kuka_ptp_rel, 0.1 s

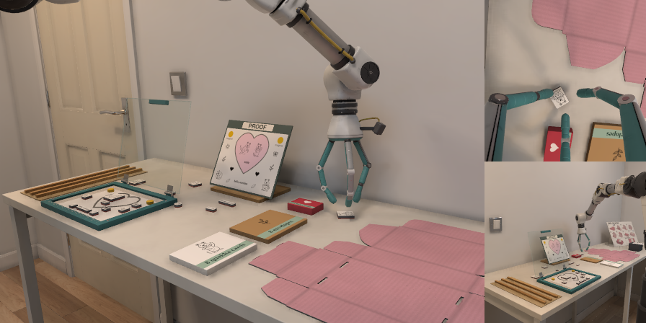R joints 13 96 -100 47 -14 51 -7, 46 -869 47, -13 3 -99, -26 96 6, 47, tips 0 -31 199, 26 15 199, -26 15 199. Torso joints 497. Base. Camera -887 -423 394, 95 -20 -23, -22 -98 -4

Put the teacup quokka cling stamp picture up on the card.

PTP_REL {A1 0.24, A2 0.78, A3 0.37, A4 1.91, A5 -1.60, A6 -2.28, A7 -3.89}
GRIP(42.2)
SET_thumb({thumb_x 0.0, thumb_y 4.6, thumb_z -0.4})
SET_index({index_x -4.5, index_y -2.3, index_z -0.4})
SET_middle({middle_x 4.5, middle_y -2.3, middle_z -0.4})
